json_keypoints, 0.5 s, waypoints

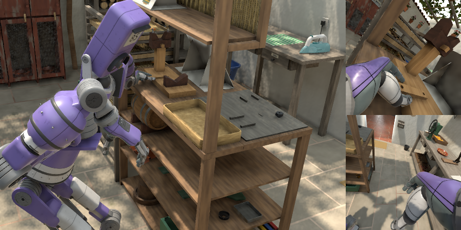R 239 -367 258, -18 18 -97, 98 5 -17, 80, tips 15 -1 124, 21 95 125, 4 94 125, -12 95 122. L 225 813 42, 87 42 -26, 43 -90 0, 24, tips 15 -20 125, 16 -73 126, 6 -44 74, -10 -40 66. Base. Camera 385 -1321 864, -1 90 -44, 100 3 5
{"right": {"points": [260.6, -388.9, 374.4, 189.7, -369.5, 267.1, 288.3, -364.3, 249.7], "thumb": [15.1, -0.9, 124.5], "index": [20.8, 94.5, 125.4], "middle": [4.0, 94.2, 125.4], "ring": [-12.4, 95.4, 121.7]}, "left": {"points": [120.5, 762.6, 73.1, 234.4, 793.4, 42.1, 215.5, 832.5, 42.2], "thumb": [15.5, -20.0, 124.7], "index": [15.5, -73.3, 125.7], "middle": [6.2, -43.7, 74.3], "ring": [-10.2, -40.4, 66.0]}, "base": [0.0, 0.0, 0.000]}

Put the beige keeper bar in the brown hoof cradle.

{"right": {"points": [261.1, -389.0, 373.9, 189.9, -369.7, 266.8, 288.6, -364.5, 249.2], "thumb": [15.3, -0.9, 124.7], "index": [21.1, 94.7, 125.6], "middle": [4.0, 94.1, 125.4], "ring": [-12.5, 95.2, 121.7]}, "left": {"points": [124.0, 766.5, 71.6, 236.0, 799.4, 40.5, 224.5, 826.1, 40.5], "thumb": [15.4, -34.6, 121.5], "index": [16.0, -58.5, 122.5], "middle": [6.2, -43.8, 74.6], "ring": [-10.3, -40.5, 64.5]}}
